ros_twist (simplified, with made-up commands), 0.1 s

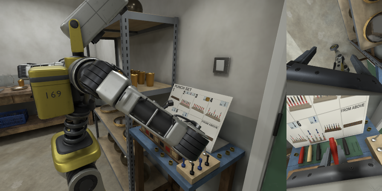R 447 -139 105, 75 -4 -65, -6 -100 0, 20. L 120 471 144, 0 0 -100, 78 -63 0, 110. Base. Camera -79 -628 482, 54 80 -28, 83 -56 -2

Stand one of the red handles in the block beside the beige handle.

right_twist: {linear: {x: -0.054, y: -0.040, z: 0.025}, angular: {x: -0.04, y: -0.69, z: -0.04}}
right_gripper: {position: 0.000}
left_twist: {linear: {x: 0.000, y: 0.000, z: 0.000}, angular: {x: 0.00, y: 0.00, z: 0.00}}
left_gripper: {position: 0.110}
cmd_vel: {linear: {x: 0.000, y: 0.000}, angular: {z: 0.00}}
